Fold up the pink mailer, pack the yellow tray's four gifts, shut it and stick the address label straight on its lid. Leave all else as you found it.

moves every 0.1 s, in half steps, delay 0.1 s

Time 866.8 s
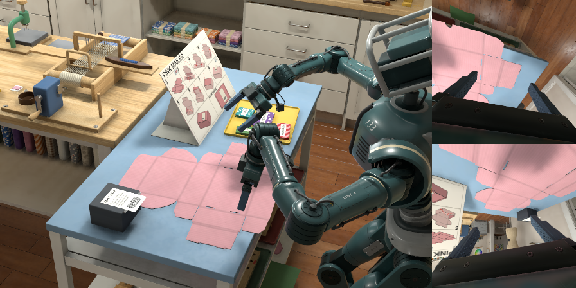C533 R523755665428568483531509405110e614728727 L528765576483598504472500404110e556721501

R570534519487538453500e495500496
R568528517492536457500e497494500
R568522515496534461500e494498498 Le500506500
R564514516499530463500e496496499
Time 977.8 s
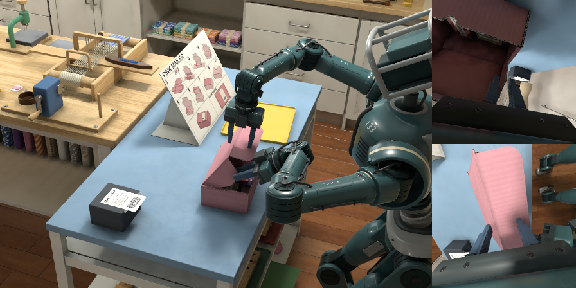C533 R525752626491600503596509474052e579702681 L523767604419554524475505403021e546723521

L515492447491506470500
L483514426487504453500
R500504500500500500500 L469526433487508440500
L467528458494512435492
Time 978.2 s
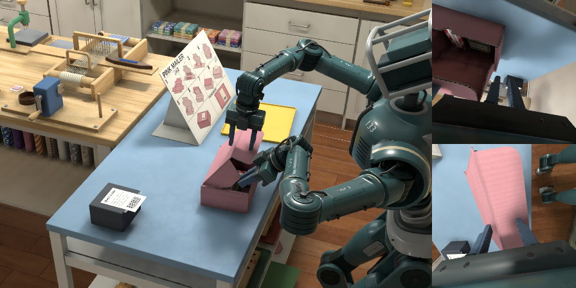C533 R526754626492600503596509474052e579703681 L525767591438575522472505404018e553719507

L467528483506514435500
L467528502518516437500
L470528517530518444500
L472526528541518453500e492532509
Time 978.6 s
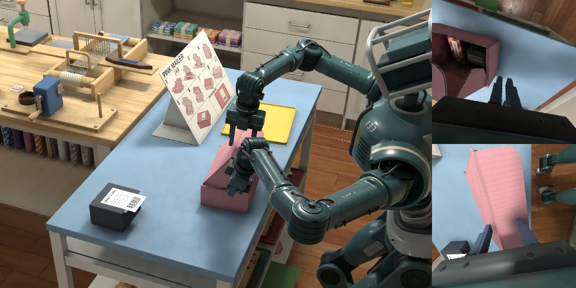C533 R526754626492600502596509474052e579703681 L517772589482593533469527409009e557721501

L477528538551516467500
L484528544559512479500
L492528545557510487500
L496528543548508493500
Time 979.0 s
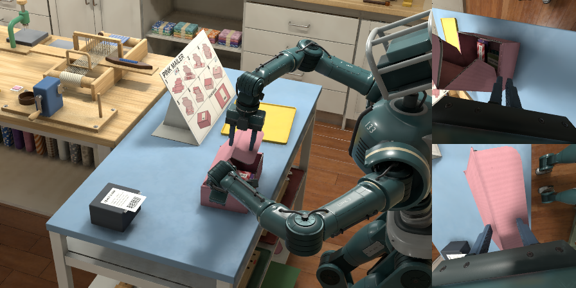C533 R526754626492600502596509474052e579703681 L513779597508574567470566431009e556731502

L502524538528504497500
L506518528
L504516517
L503522505
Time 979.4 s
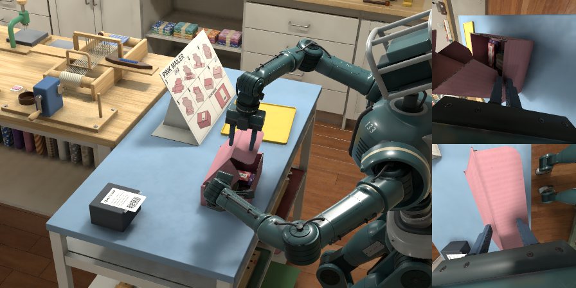C533 R526754626492600502596509474052e579703681 L513783605511561579470578445009e556740504

L502518501
hold
hold
R504518501502500507500e505496512
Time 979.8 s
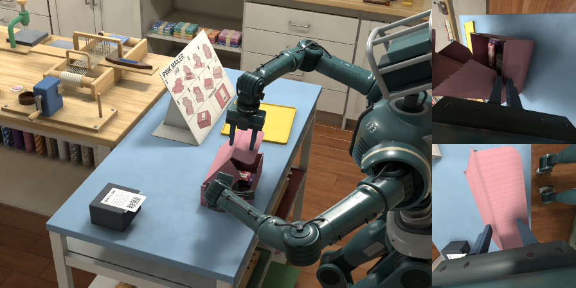C533 R526754626491600502596509474052e579703681 L514784605511559580470578446010e556741504

R513536503503498515500e508494522
R513542503507500524500e510498526
R507540504508500528496e508498519
R503536503509500530500
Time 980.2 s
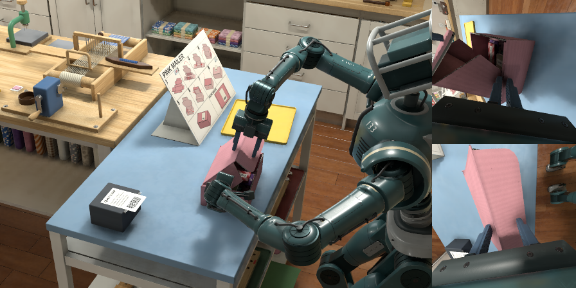C533 R529760626478597506594523475053e581703685 L514784605511559580470578446010e556741504

R499532502508500535494
R495528503509500536500
R493526505511500537494
R491524505511502537500
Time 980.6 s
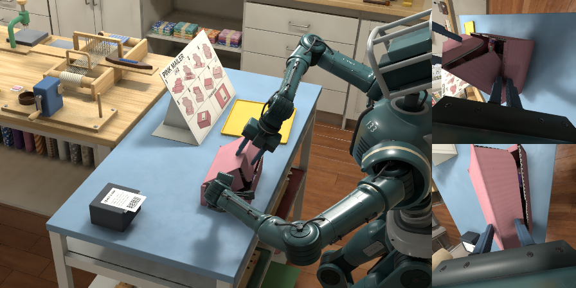C533 R529766626454588512585548478042e582701687 L514784605511559580470578446010e556741505

R492524504509502536500
R495528503508500528500
R499534502504500517504
R500532500498500499500
